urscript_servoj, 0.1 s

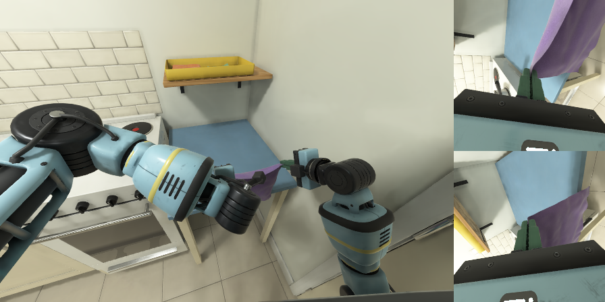R joints 34 13 -1 129 26 -88 90, 519 -227 1027, 77 28 -57, -56 -14 -82, 2. L joints 115 4 -110 116 43 -101 36, 467 2 1028, 81 16 -56, -55 -12 -83, 2. Torso joints 477. Base. Head -3 40. Camera 150 -4 1407, 76 -4 -64, -5 -100 0
servoj([0.5882, 0.2350, -0.0169, 2.2441, 0.4603, -1.5444, 1.5786]) # right
rq_move(251) # right
servoj([2.0119, 0.0759, -1.9205, 2.0195, 0.7485, -1.7677, 0.6285]) # left
rq_move(251) # left
set_torso([0.477])
set_base([0.000, 0.000, 0.0000])
set_head([-0.0482, 0.7003])

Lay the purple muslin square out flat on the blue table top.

servoj([0.5464, 0.2352, -0.0296, 2.2075, 0.4447, -1.5163, 1.5615]) # right
rq_move(255) # right
servoj([1.9664, 0.0813, -1.9455, 1.9942, 0.7411, -1.7171, 0.6357]) # left
rq_move(253) # left
set_base([0.000, 0.000, -0.0002])
